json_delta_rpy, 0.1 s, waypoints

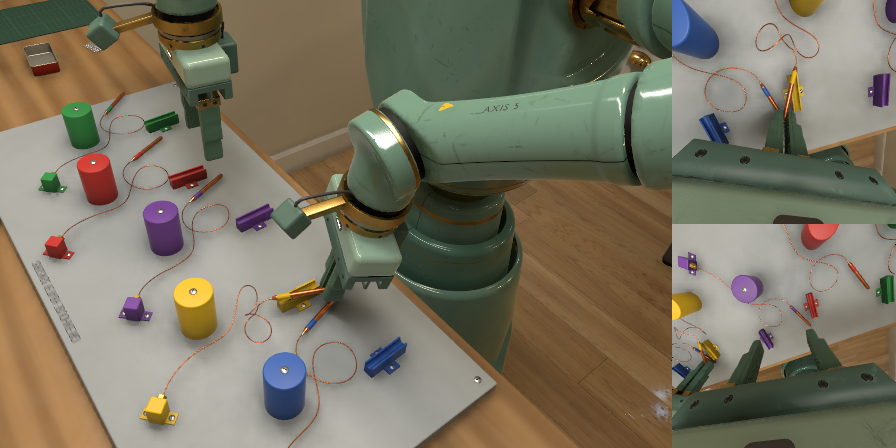R 466 -41 117, -1 0 -100, -17 -99 0, 60. L 434 178 30, 13 -19 -97, -41 -90 12, 5. Camera 707 499 521, -47 -55 -69, -79 60 6

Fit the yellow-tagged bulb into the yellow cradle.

{"right": {"position": {"x": 0.2, "y": 0.0, "z": -0.6}, "rotation": {"roll": -0.3, "pitch": -0.3, "yaw": -0.5}}, "left": {"position": {"x": -10.3, "y": -10.2, "z": -2.0}, "rotation": {"roll": -0.5, "pitch": -0.8, "yaw": 11.6}, "grip": 0.00}}
